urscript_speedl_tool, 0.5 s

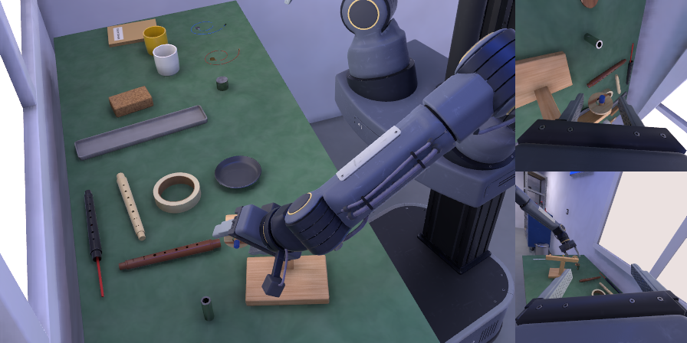R -24 555 1135, -42 7 -91, -84 -40 36, 110. L -85 780 658, -56 68 47, -77 -64 1, 63. Camera 926, -5 69 72, 100 7 0

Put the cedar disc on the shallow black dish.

speedl(in_tool([0.000, 0.000, 0.000, 0.00, 0.00, 0.00]), a=5) # right
rq_move(0) # right
speedl(in_tool([0.000, 0.000, 0.000, 0.00, 0.00, 0.00]), a=5) # left
rq_move(177) # left
